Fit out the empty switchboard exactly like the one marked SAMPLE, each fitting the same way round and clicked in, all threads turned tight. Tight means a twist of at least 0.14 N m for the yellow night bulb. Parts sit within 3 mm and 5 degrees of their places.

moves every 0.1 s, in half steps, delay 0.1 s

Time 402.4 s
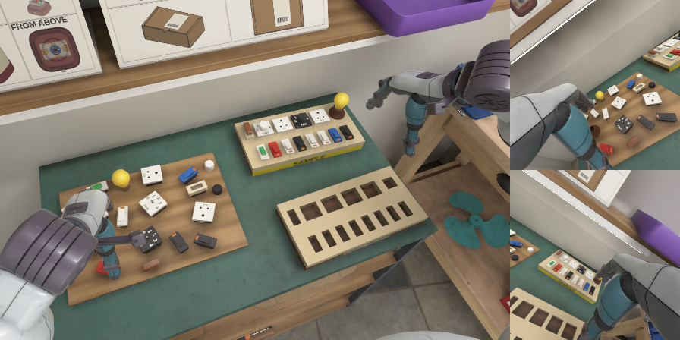C555 R581638379500600500465500594119t521486652i530630654m506630655e688640334 L435663320500600499535499406119t522514652i530370654m506370654e388665212

hold
Ri499500500m500498500
Ri497500500m500476498
Ri494500500m501446482
Ri493500499m502434454
Rm502452449
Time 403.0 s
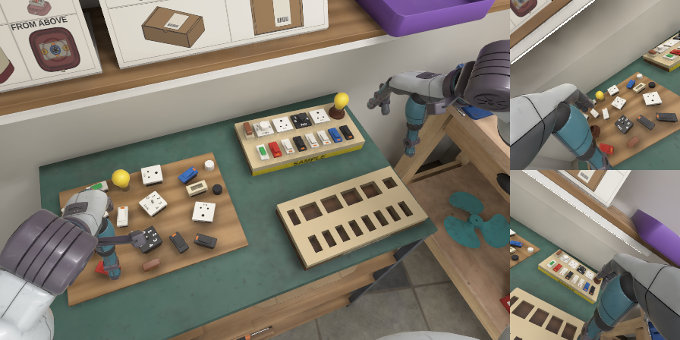C555 R581638379500600500465500594102t521486652i525629653m506588644e688640334 L435663320500600499535499406119t522514652i530370654m506370654e388665212

Rm502480464
Rm501495485
Rm500498492
Rm500499494
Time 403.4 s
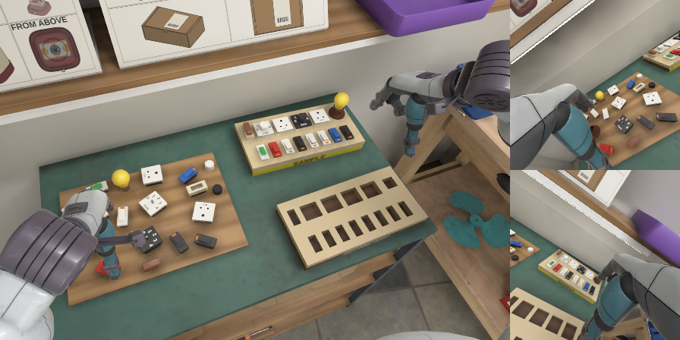C555 R581638379500600500465500594084t521486652i522625654m508555598e688640334 L435663320500600499535499406119t522514652i530370654m506370654e388665212

Rm500500496 B499502500
B496508500
B492516500
B488524500
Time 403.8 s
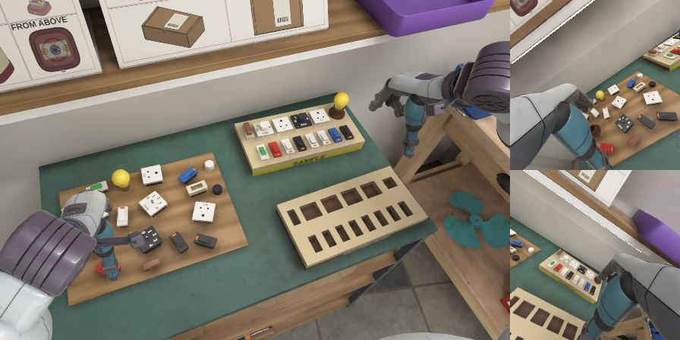C555 R580638378500600500465500594083t521486652i522625654m508554593e687640333 L434663319500600499535499406119t522514652i530370654m506370654e387665211

B485529500
B484532500
B484532499
B485530499
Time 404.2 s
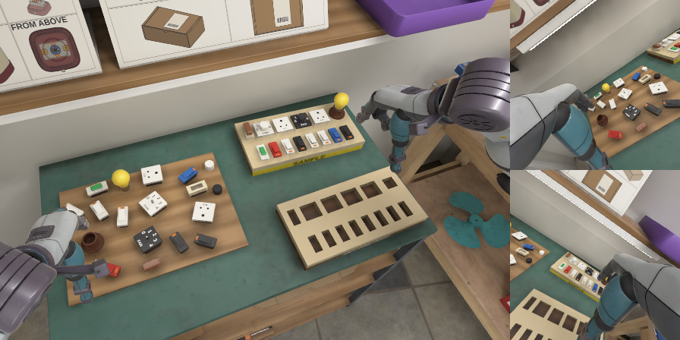C555 R570638366500600500465500594083t521486652i522625654m508554593e678640324 L423663307500600499535499406119t522514652i530370654m506370654e378665202

B488525500
B491519500
B494512500
hold
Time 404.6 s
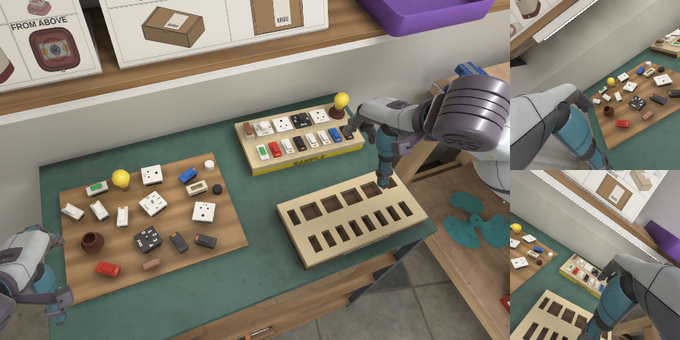C555 R562638358500600500466500594083t521486652i522625654m508554593e670640315 L415663299501600499535499406119t522514652i530370654m506370654e370665193

hold
hold
hold
hold
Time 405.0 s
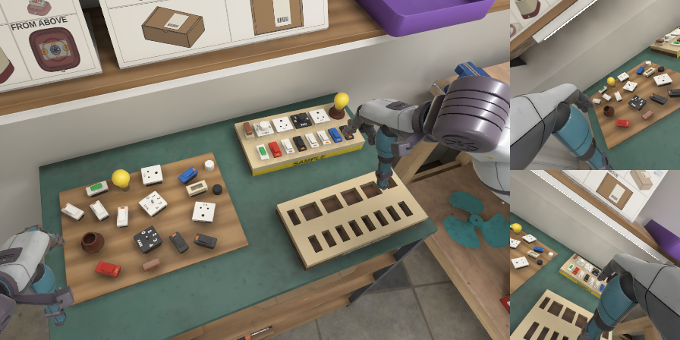C555 R562638358500600500466500594083t521486652i522625654m508554593e669640314 L416663299500600499535499406119t522514652i530370654m506370654e369665192

hold
R500496500 L500496500
R502488500e493504509 L502486500e501500508
R502474498e489500513 L502474500e503494510
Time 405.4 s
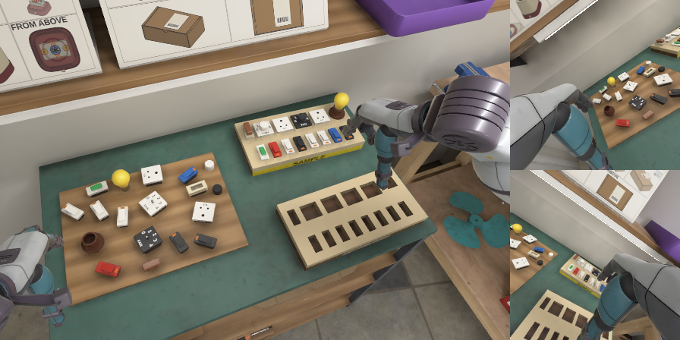C555 R562637358500600500465500594083t521486652i522625654m508554593e669640314 L416662299500600499535499406119t522514652i530370654m506370654e369665192

R500464498e489488511 L500464500e505484511
R500456498e489476507 L500456498e505474511
R500448500e487468509 L500448498e505468511
R500440500502500500500e483466510 L500440500e505466516
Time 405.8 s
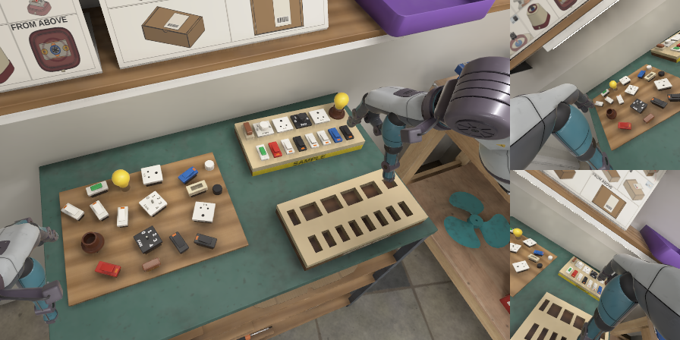C555 R562628357500600500466500594083t521486652i522625654m508554593e666637316 L416653299500600499535499406119t522514652i530370654m506370654e370662195

R500442500e485464509 L500440502e504466518
R500450500e489462505 L500450502502500500500e505466511
R500456500e492464503 L500456500e505466507
R500456500e492464503 L500456498e504464504
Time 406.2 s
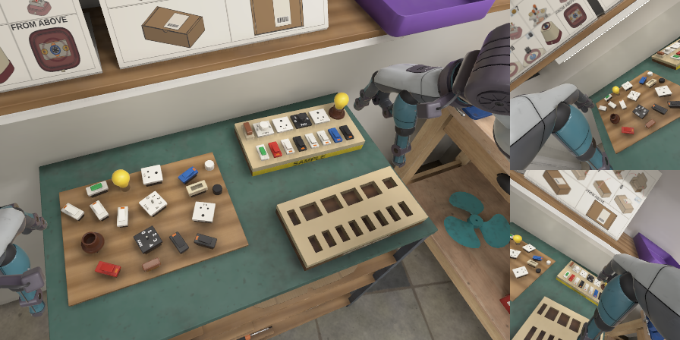C555 R562617358500600501466499594083t521486652i522625654m508554593e663630317 L416641299500600500535500406119t522514652i530370654m506370654e371654198

R500460500e494466501 L500462498e504466504
R500468500e496472500 L500468500e504472502
R498462500e494468501 L500460500e505466507
R498458500e496462500 L500456500e504462504
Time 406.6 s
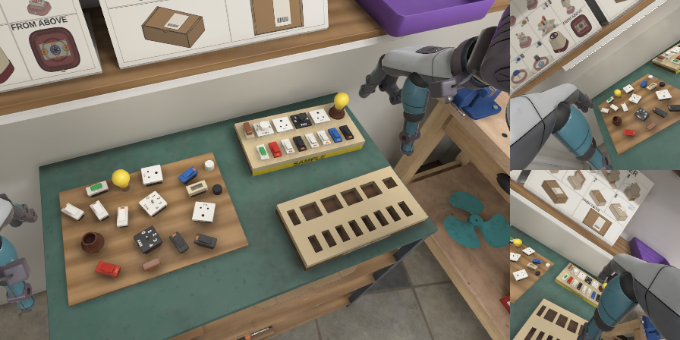C555 R562608357500600501466499594083t521486652i522625654m508554593e662623318 L416633299500600500535500406119t522514652i530370654m506370654e372648198

R500464498e498468498 L500466500e504468502
R502466498e496470500 L500466500e504470502
R500460500e496468500 L500460500e506466505
R500462500e496464498 L500462500e504464500
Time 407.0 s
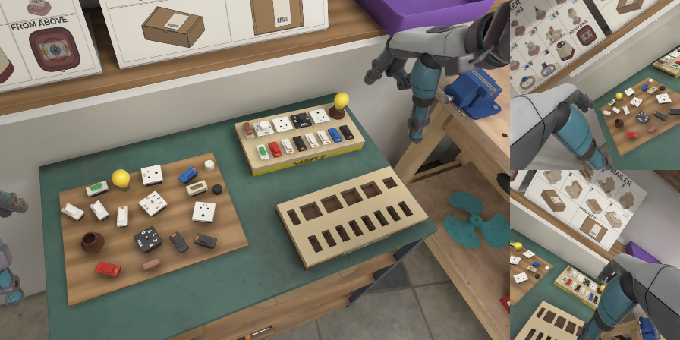C555 R562600357500600501466499594083t521486652i522625654m508554593e661616318 L416624299500600500535500406119t522514652i530370654m506370654e372640199

R500464500e498466496 L500466500e504466500
R500468500e498470496 L500468500e506470501
R500464500e498466496 L500462500e506466501
R500466502e498466496 L500466500e506466499
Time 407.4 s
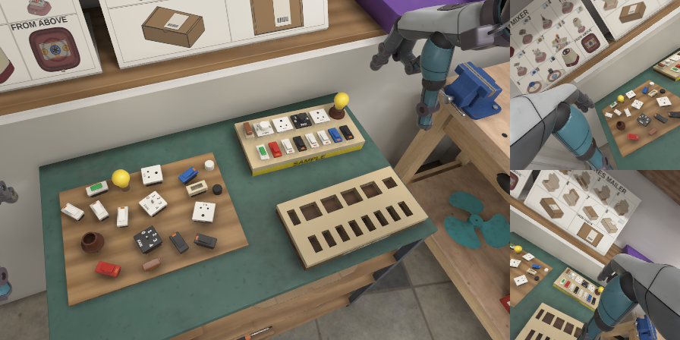C555 R562592357500600501466499594083t521486652i522625654m508554593e661609317 L416617299500600500535500406119t522514652i530370654m506370654e373633199

R500476502e498474496 L500476500e506474499
R498486502498500500500e501480494 L500486502498500500500e509480495
R498498504 L500498504
hold
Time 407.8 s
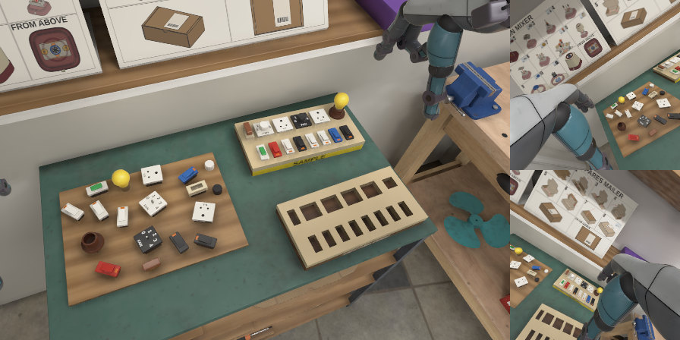C555 R562587358500600500466500594083t521486652i522625654m508554593e660603316 L416612299501600500535499406119t522514652i530370654m506370654e375628199

R500508502 L500506500
hold
hold
hold
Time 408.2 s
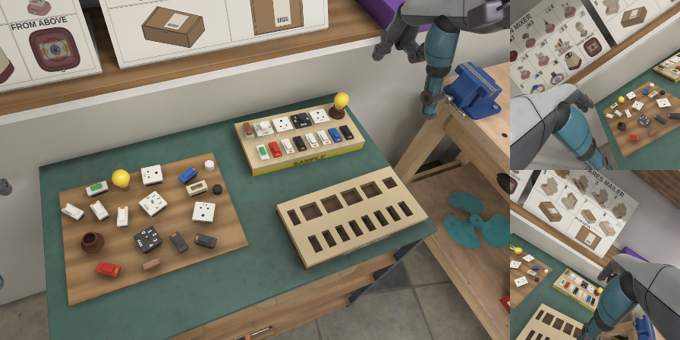C555 R562588358500600500466500594083t521486652i522625654m508554593e660603316 L416613299501600499535499406119t522514652i530370654m506370654e375627198

Re509486493
Re520472484
Re520466482
R502498498e520470482
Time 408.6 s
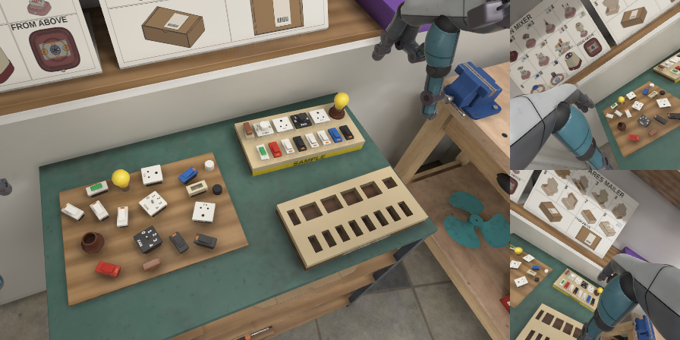C555 R562588358500600500465500594083t521486652i522625654m508554593e662600314 L416613299501600499535499406119t522514652i530370654m506370654e375627198

Re518470482
Re518464480
Re518466480 L500500500
Re516472483
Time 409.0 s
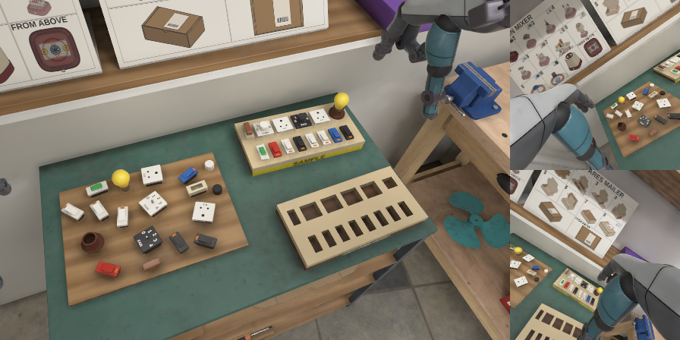C555 R562588358500600500466500594083t521486652i522625654m508554593e666593310 L416613299501600499535499406119t522514652i530370654m506370654e375627198

Re511476487
hold
hold
R500502500500500500500
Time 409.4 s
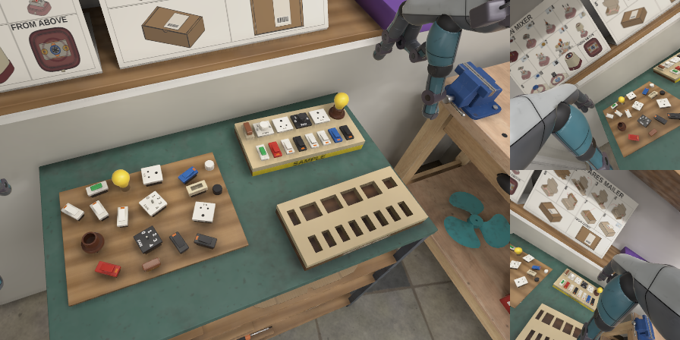C555 R562588358500600500466500594083t521486652i522625654m508554593e668588307 L416613299501600499535499406119t522514652i530370654m506370654e375627198

hold
hold
R494508499t500501500i499499500
R486522499500498500500t500504501i499495500
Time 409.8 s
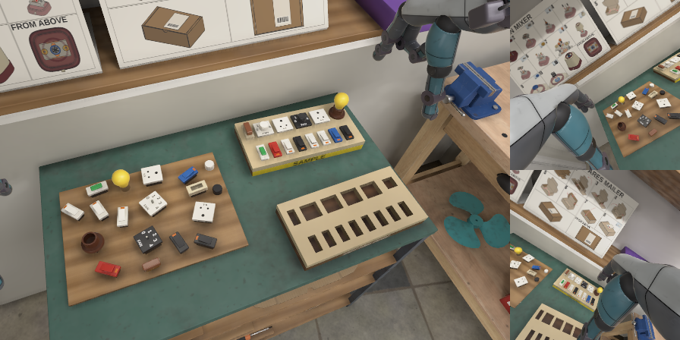C555 R562588358500600500466500594083t521486652i522625654m508554593e668588307 L416613299501600499535499406119t522514652i530370654m506370654e375627198

R466544501500494500500t500507501i500493500
R444564501500492500500t500509501i500493499e484512517
R420586501500490500500t500511501i500494499
R404602499500488500500t500511500i500493499
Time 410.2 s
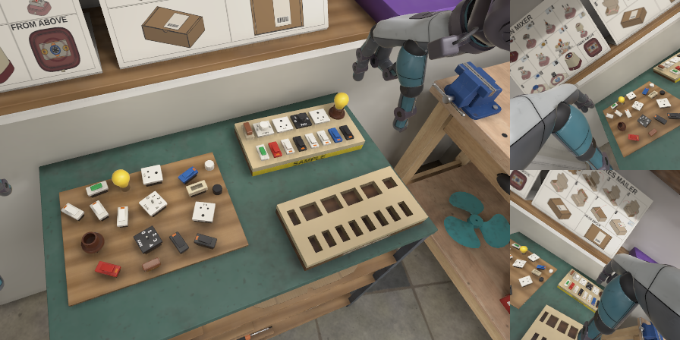C555 R555597358500600500462500593071t522494653i521615655m508554593e666590310 L416613299500600499535499406119t522514652i530370654m506370654e375627198

R398618501500486500500t500511500i500492500
R398632499500486500500t500511500i500490500e448544541
R398640499502486502500t500511500i500495500e446546539
R398644499502486502500t500504500i500496500
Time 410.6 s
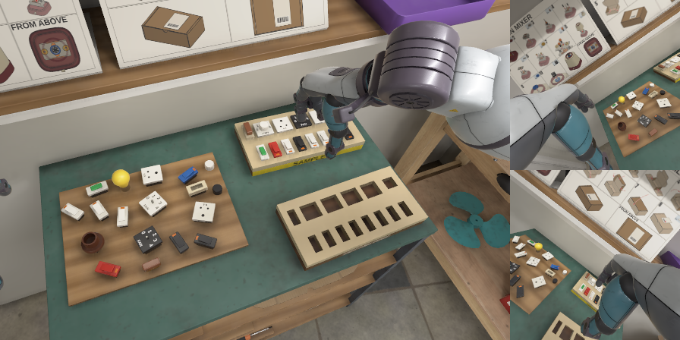C555 R531625358501600500452501588050t522509653i521604655m508554593e655598319 L416613299500600499535499406119t522514652i530370654m506370654e375627198

R398646499502486502500t500503500i500498500
R398642499502486502500i500497500
R398638499500486502500t500510499i501489499m500500497e423562533
R398628499502486502500t500501500i500499500m500500499e419558529
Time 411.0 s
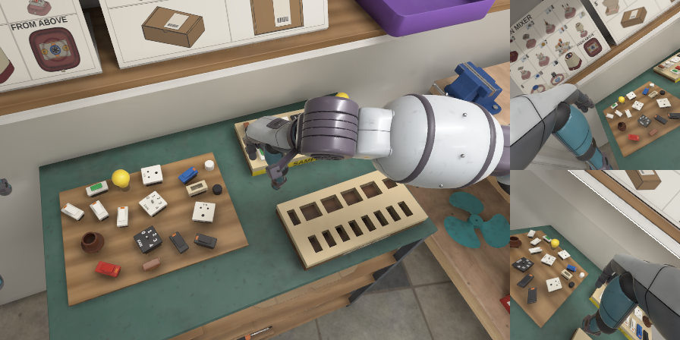C555 R509656358501600500444501583044t522513653i521601655m508554593e640610327 L416613299500600499535499406119t522514652i530370654m506370654e375627199

R398610499502486502500i500503500m500500501
R398594497502486502500t500497500m500500502
R398574499502488502500t500499500m500500501
R396554500502488502500
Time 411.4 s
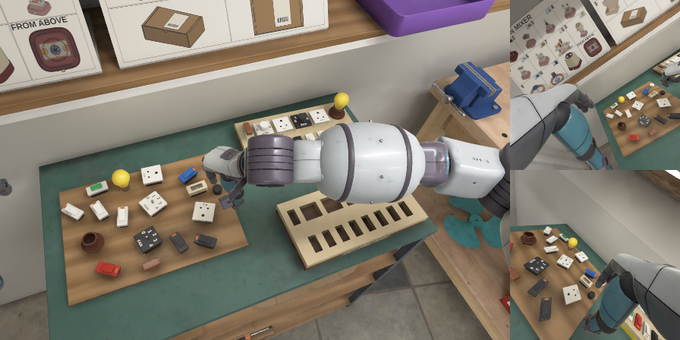C555 R490676358501600500436501577042t522515653i522601655m508554593e622622333 L416613299500600499535499406119t522514652i530370654m506370654e375627198

R396530500502486502500
R398514499502486502500
R398502499502486502500
R398500501502486502500
